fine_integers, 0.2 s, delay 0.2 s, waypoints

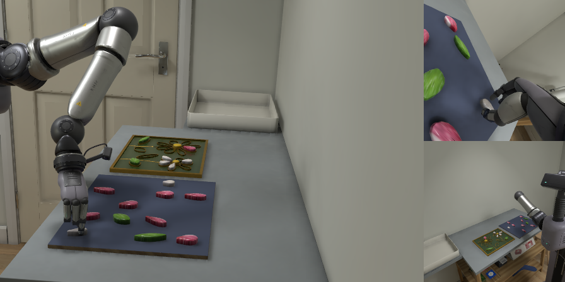R -144 -499 29, 0 0 -100, -72 -69 0, 11, tips 13 23 104, 13 56 105, 5 36 62, -8 34 55. Base. Camera -894 -1115 520, 87 38 -30, 42 -91 5
-14396,-49852,2926,28848,-12368,-25,1103,1265,2276,10374,1300,5634,10465,513,3643,6196,-821,3360,5484,0,0,0

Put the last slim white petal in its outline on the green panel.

-14372,-49893,2438,28946,-12275,40,557,1274,2554,10449,1306,4967,10535,514,3645,6260,-823,3384,5570,32,-41,-2
